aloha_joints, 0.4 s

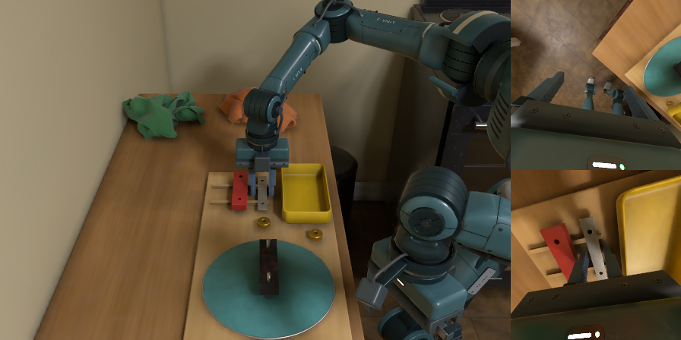R joints 96 69 -114 101 -91 72 -31, 431 -377 28, 0 0 -100, -89 45 0, 29. L joints 98 36 -89 86 -84 97 -129, 514 174 193, 0 0 -100, 0 -100 0, 110. Torso joints 349. Base. Camera 874 495 752, -36 -74 -57, -90 44 -1
[1.718, 0.621, -1.545, 1.502, -1.458, 1.689, -2.251, 1.00, 1.684, 1.200, -1.991, 1.767, -1.593, 1.254, -0.540, 0.26, 0.349, 0.000, 0.000, 0.000]

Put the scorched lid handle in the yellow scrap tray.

[1.718, 0.621, -1.545, 1.501, -1.458, 1.689, -2.252, 1.00, 1.761, 1.174, -1.953, 1.788, -1.544, 1.352, -0.504, 0.28, 0.349, 0.000, 0.000, 0.000]
